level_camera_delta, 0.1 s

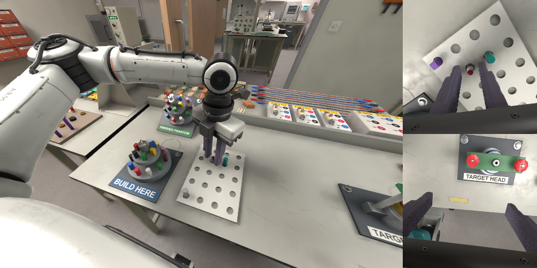R 399 178 48, 0 100 0, 93 0 -36, 128. L 37 348 263, 0 100 0, 70 0 -71, 31. Base. Head 21 43. Camera 381, 0 68 73, 100 0 0

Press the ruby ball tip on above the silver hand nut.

L500500500500500500477 B500500500
